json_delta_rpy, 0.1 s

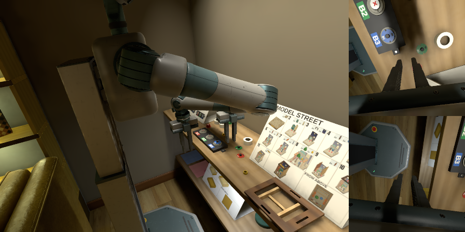R 248 1 93, 0 0 -100, 100 0 0, 24. L 488 -10 79, -1 1 -100, 99 -11 -1, 26. Base. Camera 21 -786 652, 21 89 -41, 95 -29 -14

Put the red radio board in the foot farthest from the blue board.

{"left": {"position": {"x": 4.1, "y": -8.4, "z": -9.0}, "rotation": {"roll": 0.1, "pitch": 0.0, "yaw": -0.2}}}
